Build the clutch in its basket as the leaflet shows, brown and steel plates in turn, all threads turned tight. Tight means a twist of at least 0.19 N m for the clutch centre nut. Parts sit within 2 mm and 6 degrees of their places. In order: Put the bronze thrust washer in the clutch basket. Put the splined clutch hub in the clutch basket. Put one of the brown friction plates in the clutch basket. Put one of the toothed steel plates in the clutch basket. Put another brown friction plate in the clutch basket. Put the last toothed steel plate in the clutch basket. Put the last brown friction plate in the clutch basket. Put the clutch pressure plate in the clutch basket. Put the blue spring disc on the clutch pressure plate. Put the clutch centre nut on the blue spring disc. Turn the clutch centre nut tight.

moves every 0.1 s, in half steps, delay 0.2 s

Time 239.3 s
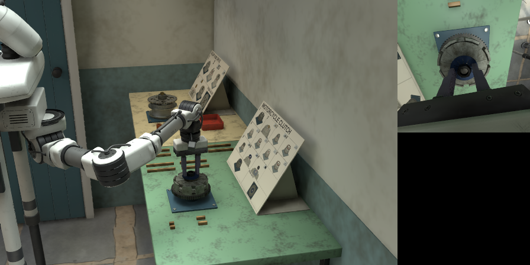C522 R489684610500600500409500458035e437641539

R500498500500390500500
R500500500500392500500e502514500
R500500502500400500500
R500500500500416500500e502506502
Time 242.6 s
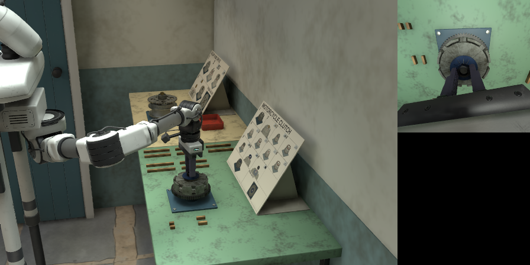C522 R489684610499600500470500595025e433626540

R502500502500610498500e500500500
R502500500500610498500
R502500500500610500500
R502500500500610500500e502504500
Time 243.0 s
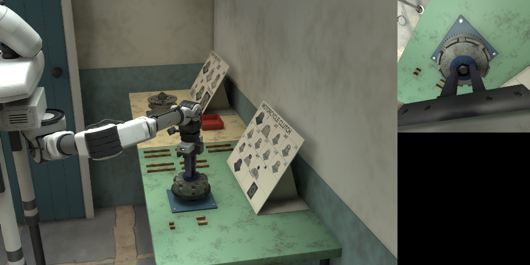C522 R489684610499600500550501586025e433623540

R502500500500608498500
R502500500500600498500
R502500500500584500500
R502500500500550500500
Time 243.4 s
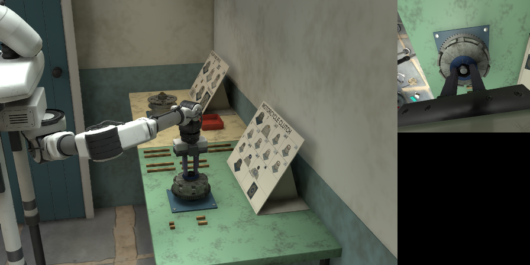C522 R489684610499600500598501522025e433622540

R502500500500520500500
hold
hold
R502500500500500498510
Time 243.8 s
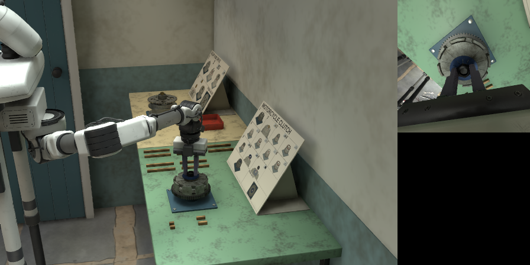C522 R489684610499600500598501482025e432621541

hold
hold
hold
hold
hold
